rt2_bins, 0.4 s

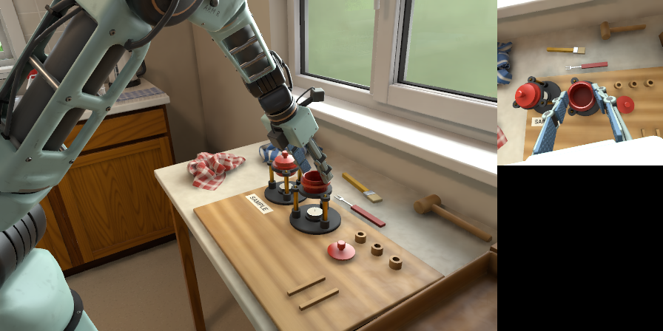R 642 -12 154, 49 -5 -87, -10 -99 0, 56. Camera 37 -474 529, 60 68 -42, 73 -68 -8

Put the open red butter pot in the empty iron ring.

0 128 128 121 128 128 128 160
